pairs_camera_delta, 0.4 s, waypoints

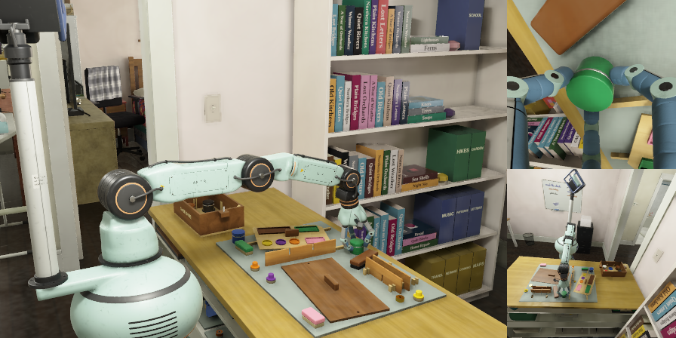R 354 254 1789, 22 90 37, -90 4 43, 42, tips 0 -29 146, 25 14 146, -26 15 146. Base. Camera 1586, -1 -96 -28

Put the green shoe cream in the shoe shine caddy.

position x=-1 y=-15 z=-4 grip=-15 thumb thumb_x=+0 thumb_y=+12 thumb_z=-4 index index_x=-15 index_y=-9 index_z=-6 middle middle_x=+15 middle_y=-9 middle_z=-6 | base forward=+0 left=+0 turn_left=+0.0
